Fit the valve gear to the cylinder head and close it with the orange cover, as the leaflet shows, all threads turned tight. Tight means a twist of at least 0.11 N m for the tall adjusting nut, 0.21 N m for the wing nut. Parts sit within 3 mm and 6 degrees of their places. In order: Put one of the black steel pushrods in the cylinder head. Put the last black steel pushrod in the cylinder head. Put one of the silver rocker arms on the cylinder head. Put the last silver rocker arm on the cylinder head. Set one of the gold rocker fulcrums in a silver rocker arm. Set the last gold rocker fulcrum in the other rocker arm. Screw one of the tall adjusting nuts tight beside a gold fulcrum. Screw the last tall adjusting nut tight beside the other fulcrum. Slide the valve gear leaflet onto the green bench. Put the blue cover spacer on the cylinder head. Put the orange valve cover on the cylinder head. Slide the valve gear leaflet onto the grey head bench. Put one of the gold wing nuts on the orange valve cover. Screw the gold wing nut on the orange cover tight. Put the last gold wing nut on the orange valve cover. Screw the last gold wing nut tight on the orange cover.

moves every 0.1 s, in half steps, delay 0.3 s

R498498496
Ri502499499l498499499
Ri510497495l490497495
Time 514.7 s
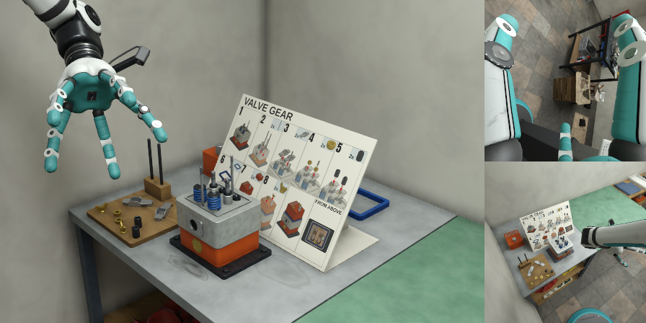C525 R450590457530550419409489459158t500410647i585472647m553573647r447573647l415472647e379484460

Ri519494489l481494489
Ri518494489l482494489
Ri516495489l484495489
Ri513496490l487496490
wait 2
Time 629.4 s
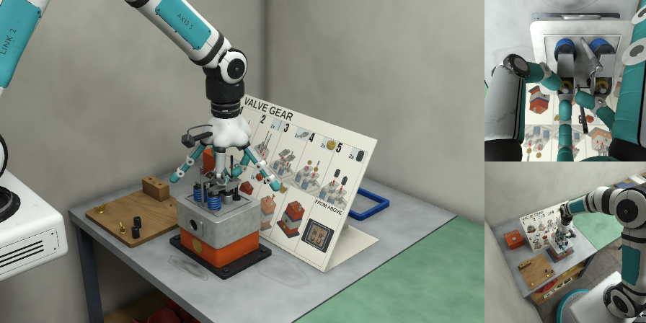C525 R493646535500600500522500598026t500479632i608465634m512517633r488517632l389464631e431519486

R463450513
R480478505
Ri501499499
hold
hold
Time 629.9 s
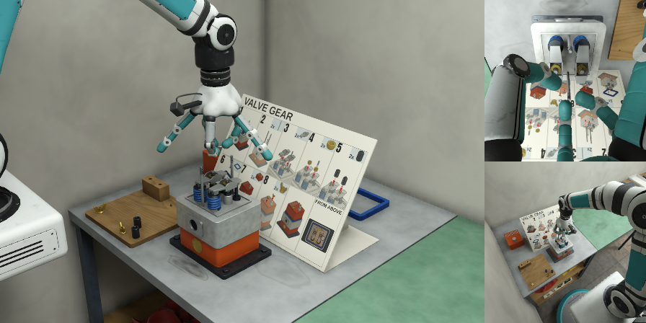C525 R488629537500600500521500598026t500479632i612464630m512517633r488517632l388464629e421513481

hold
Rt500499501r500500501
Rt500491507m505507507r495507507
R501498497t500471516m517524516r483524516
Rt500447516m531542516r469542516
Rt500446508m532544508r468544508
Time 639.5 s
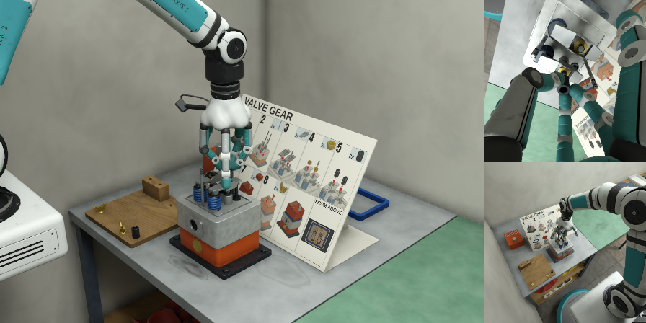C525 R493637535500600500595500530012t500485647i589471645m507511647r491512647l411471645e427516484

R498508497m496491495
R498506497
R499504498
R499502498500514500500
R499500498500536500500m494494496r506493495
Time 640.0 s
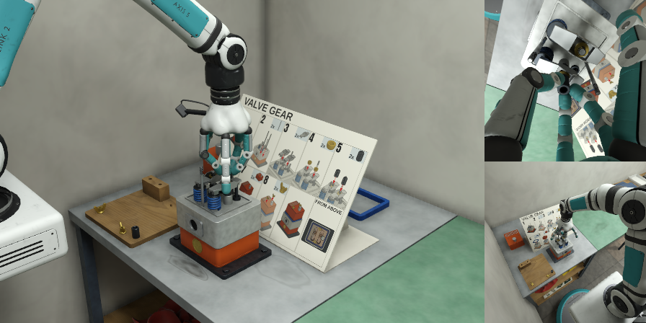C525 R493639535500600500595500530012t500485647i589471645m507511647r491512647l411471645e428517485

R501500497500560500500
R501500497500584500500
R501500497500580500500
R499500498500542500500m493495496
R499500498500512500500
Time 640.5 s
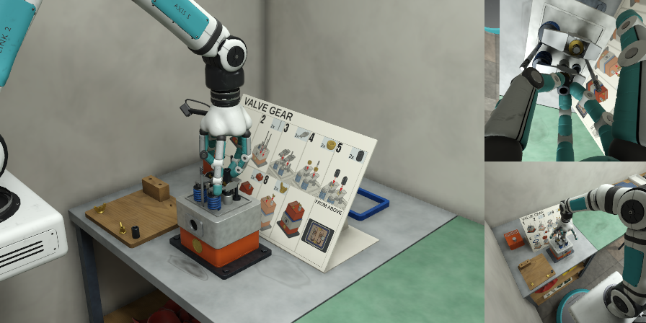C525 R494640535500600500599500512012t500486646i589471645m508509647r491512647l411471645e429517485

hold
hold
R501498495t500504498m496497498r503496498
R503496493t500501500m500499500r500499500
R503496493t500499500m500501500r500501500
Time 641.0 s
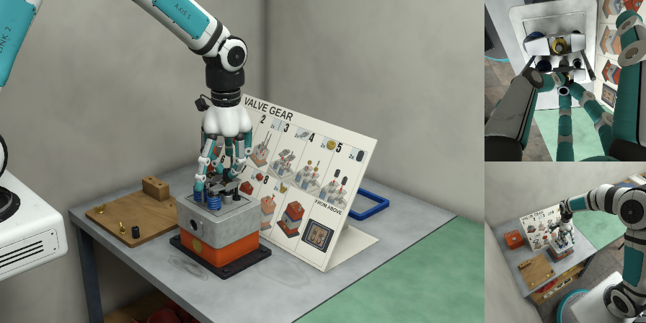C525 R494640535500600500595500468012t500486646i589471645m508509647r491512647l411471645e429517485

R506498494m500501500r499501500
R522498501t500500499m500502500r499501500
R536498506t500500499m501502500r498502500
R542500503t500500498m503504500r497504500
R536500490t500503497r498503500
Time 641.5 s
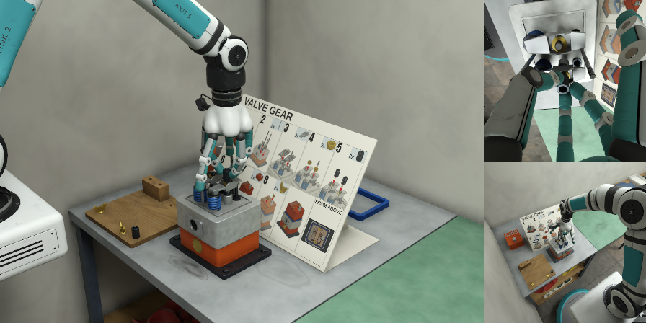C525 R494640535500600500595500468014t500483647i589471645m509509647r491513647l411471645e429517485

R518498475t500503497
R498496469t500502498m501501500
R480498470t500500499
R469500476
R465500488t500495503
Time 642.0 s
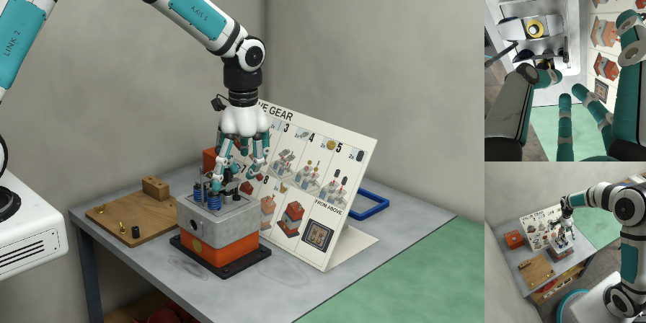C525 R503640534500600500595500468021t500481645i589471645m511513647r488516647l411471645e434520486

R469502502t500493504
R485502518t500491505
R500500528t500493503
R518498526
R530498519
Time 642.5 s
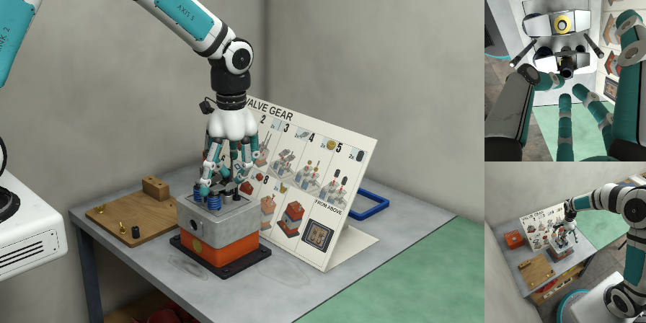C525 R496640530500600500595500468020t500483644i589471645m511514647r488516647l411471645e429517483

R534498505t500504499
R529498490t500505499
R514496477t500507498
R499496471t500506498
R480498467t500504498
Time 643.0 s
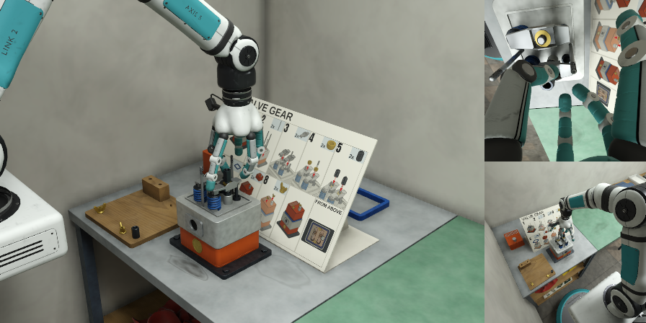C525 R500641536500600500595500468027t500473648i589471645m511514647r488516647l411471645e433520487

R469500472
R464502487t500496502
R470502504t500494503
R484502519t500492504
R500500528t500493503
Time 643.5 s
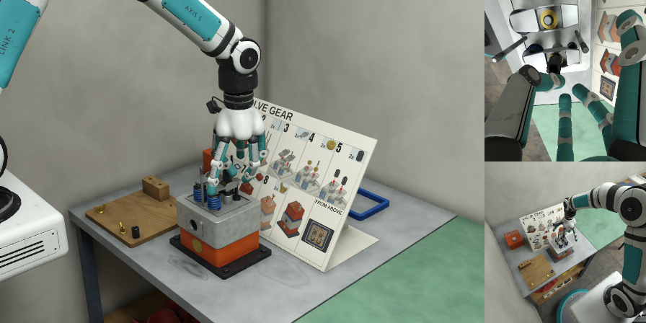C525 R499640530500600500595500468018t500486643i589471645m511514647r488516647l411471645e431517483

R518498526t500495502
R530498519
R534498505t500503499
R530498491t500506498
R517498478t500507498
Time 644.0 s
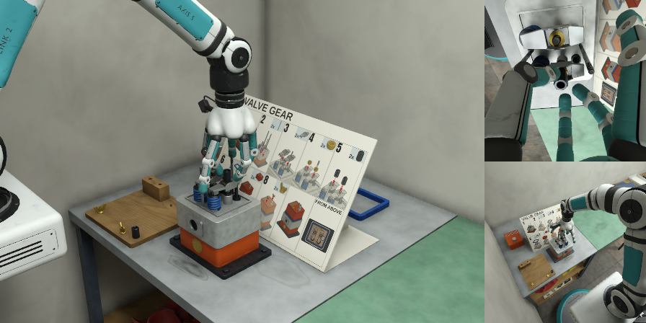C525 R496641534500600500595500468026t500474648i589471645m511514647r488516647l411471645e431518485

R500498469t500507497
R480498467t500505498
R467498473
R465500488t500496502
R470502504t500494503
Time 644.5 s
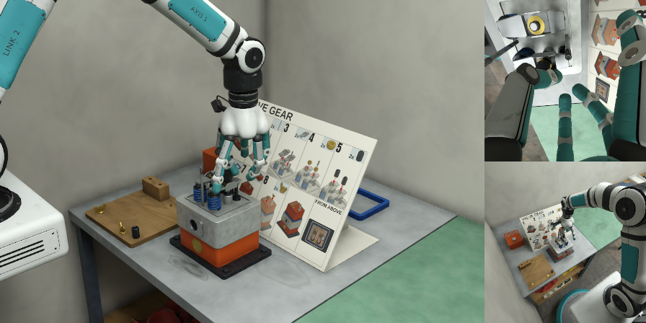C525 R502641533500600500595500468021t500482645i589471645m511514647r488516647l411471645e433519485

R483502518t500492504
R497500525t500491504
R499498522t500494502
R496498509
R496498500
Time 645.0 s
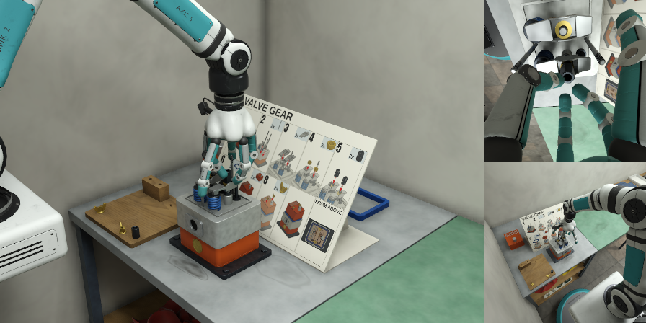C525 R496641530500600500595500468019t500485644i589471645m511514647r488516647l411471645e429517484

Rt500503499i507498496m501501500l493498496
R498498497i513496492m501503500l487495492
Ri513496492l482494488
R502498499t500502500i513496491
R519498505i509497493l491497493
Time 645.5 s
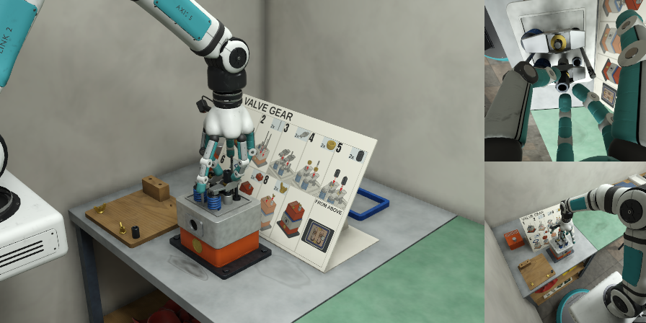C525 R495641534500600500595500468024t500477647i590471645m511514647r488516647l410471645e429517485

R536498509i507498495
R539500502t500504499
R532500490t500506498
R516498476t500506498
R498498469t500504498l499500500
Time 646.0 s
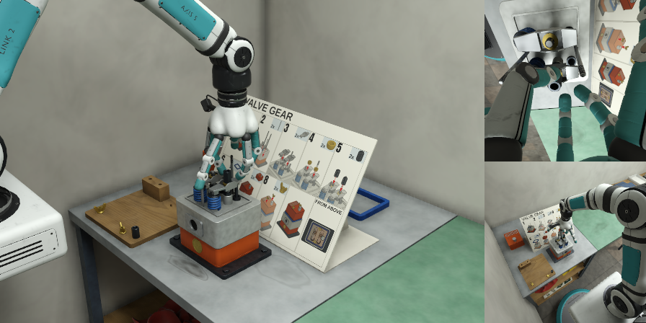C525 R498641536500600500595500468027t500476648i607465634m512516647r488516647l392465633e432519486

R480498470
R469500476t500498500
R466500490t500495502
R471500506t500493503
R485500518t500492504
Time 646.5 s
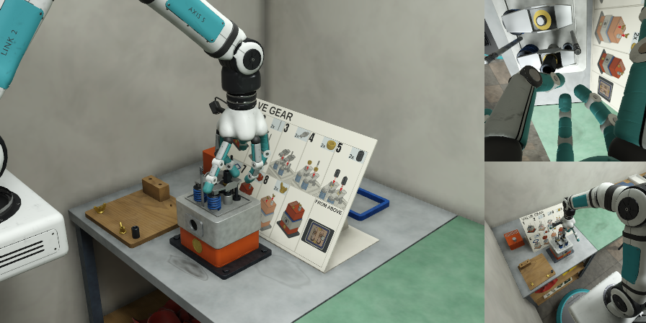C525 R502641532500600500595500468021t500485645i609465632m512516647r488516647l390464632e432518484

R500500528t500493503l500500499
R518498529t500495502
R530500522
R535498507t500504499l499499499
R530498491t500506498l499499499
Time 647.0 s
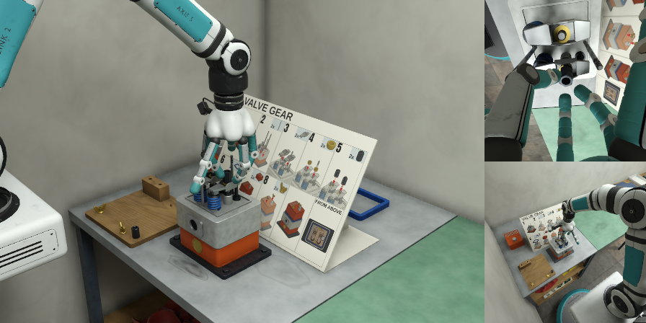C525 R495641533500600500595500468026t500477648i609465632m512516647r488516647l391465632e430517485

R516498476t500508497
R499498471t500507497
R481498469t500504498
R468500475
R465502488t500496502
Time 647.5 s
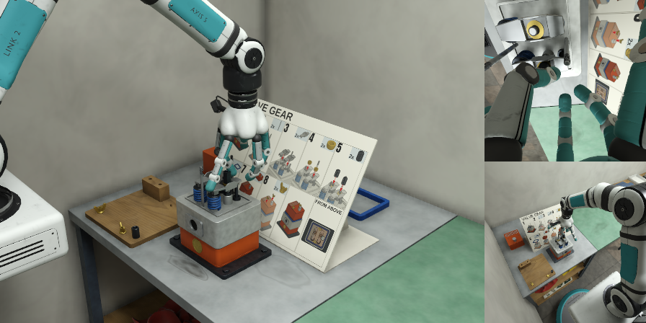C525 R502641534500600500595500468025t500479647i609465632m512516647r488516647l394465635e434520486

R470500504t500494503
R485500518t500492504
R500500528t500493503
R518500529t500495502
R532500525
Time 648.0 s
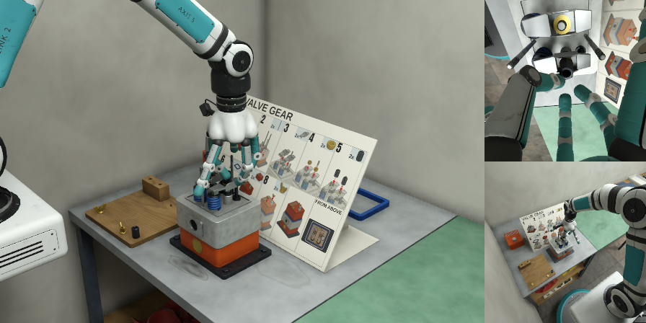C525 R496641530500600500595500468021t500485644i609465632m512516647r488516647l394465636e430517483

R535498507t500504499
R530498491t500507498
R514498477t500506498
R498498469t500506498
R480498470t500502499
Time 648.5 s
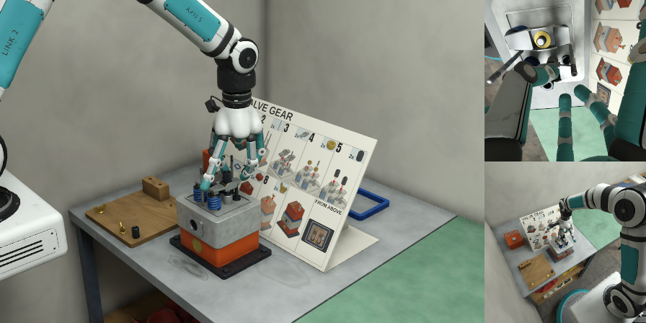C525 R500642536500600500595500468028t500475649i609465632m512516647r488516647l394465636e433520487

R468500475t500498500
R466500490t500496501
R470500504t500493503
R485500518t500494503
R499500529t500491504
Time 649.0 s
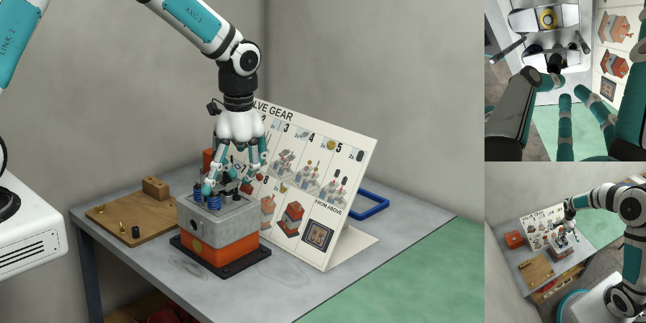C525 R500641530500600500595500468020t500486644i609465632m512516647r488516647l394465636e431518484

R515500533t500489505
R525500538t500488506
R510502540t500488505
R490502541504498495500
R484502535512474493500t500488505
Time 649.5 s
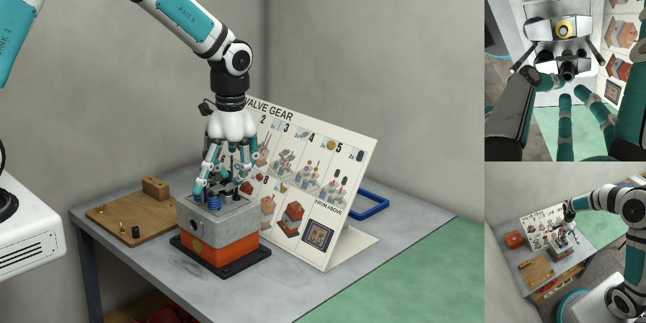C525 R496641530499600499595501469021t500485644i609465632m512516647r488516647l394465636e431518485

R487500524521446492500t500484507
R490498518522434489500t500481509
R493502497516432488500t500499501i501499499l495499496
R498500489516432488500t500506498i502499498l493498494
R498500489511452491500t500508497i503499497
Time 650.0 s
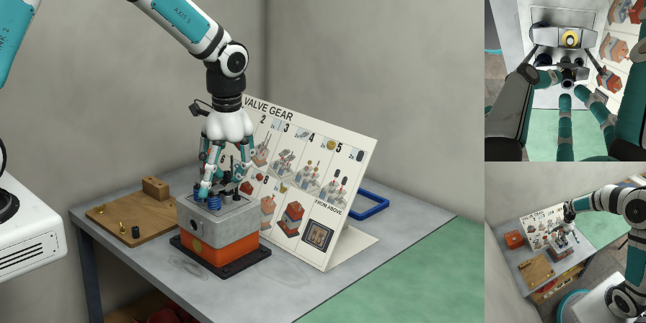C525 R494641534501600507600499492027t500476648i609465632m512516647r488516647l394465636e428516483

R498502492505480497500t500506497i502499498
R499498498502496499500t500503499
Rt500501499i501500499m500500499
Rt500501500i501500499m499498499r501499500l499500499
Rt500504500m497496500r503496500
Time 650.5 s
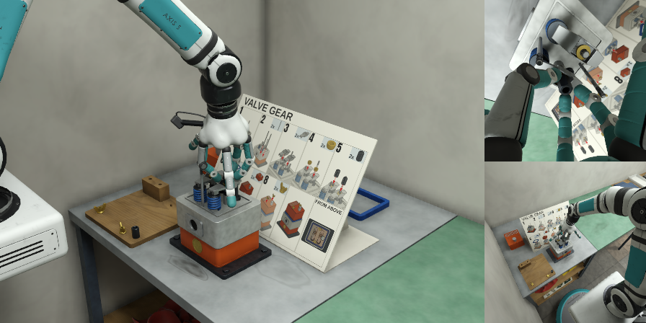C525 R493642534503598519592490538026t500478648i611464631m512516647r488516647l389464631e427514480

R499498498500504500500t500505500m497496500
R499498498501508502500t500505500m497496500r503495500
R499498498501512502500t500500499m496495500r504495500
R501500497501536506500t500499500r504495500
R499500498503568512500t500504498m498498498r502498498
